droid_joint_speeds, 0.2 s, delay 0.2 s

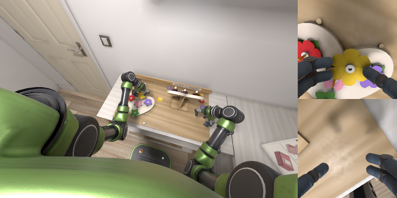R joints 19 -2 124 40 -105 122, 438 -273 112, 0 0 -100, -57 -82 0, 62, tips 0 -40 139, 12 39 140, -12 39 140. L joints 8 11 103 41 -103 111, 534 215 78, 0 0 -100, 28 -96 0, 46, tips 0 32 130, 12 -31 131, -12 -30 130. Torso joints 621. Base. Camera 98 19 811, 49 14 -86, 28 -96 0

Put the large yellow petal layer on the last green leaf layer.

[0.00, 0.00, 0.00, 0.00, 0.00, 0.00, 0.51, 0.000, 0.000, 0.000, 0.000, 0.000, 0.000, 0.000, 0.000, 0.000, 0.07, -0.60, 0.67, -0.04, 0.05, 0.15, 0.66, 0.000, 0.000, 0.000, 0.000, 0.000, 0.000, 0.000, 0.000, 0.000, 0.000, 0.000, 0.000, 0.00]
